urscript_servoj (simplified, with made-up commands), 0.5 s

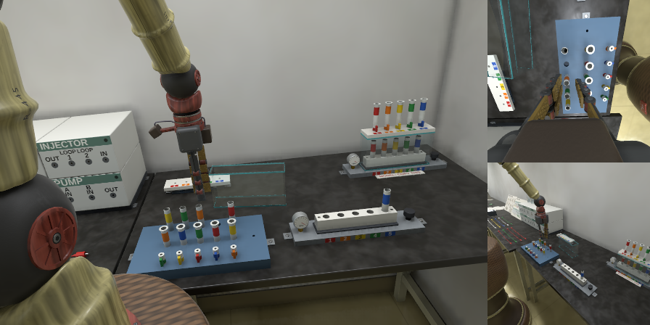R joints 31 7 36 101 -1 34 77, 450 -258 947, 1 -2 -100, -96 29 -1, 30. Torso joints 254. Base. Camera -278 -142 1352, 86 -28 -43, -35 -93 -9
servoj([0.5453, 0.1284, 0.6315, 1.7685, -0.0202, 0.5947, 1.3372])
rq_move(198)
set_torso([0.254])
set_base([0.000, 0.000, 0.0000])

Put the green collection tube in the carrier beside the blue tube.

servoj([0.4326, 0.1401, 0.6523, 1.7755, -0.0041, 0.5572, 1.4361])
